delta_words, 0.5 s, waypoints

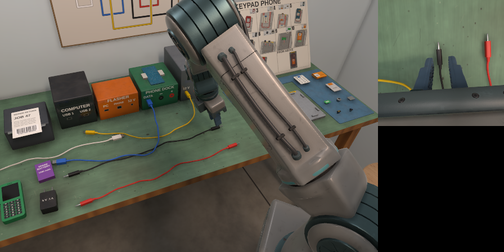R 119 665 750, 29 94 15, 46 0 -89, 23. Base. Camera 718, 4 68 73, 100 -5 0

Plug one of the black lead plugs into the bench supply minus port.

R left 1 down 41 away 1 tipnear 1 cw 1 B500500500
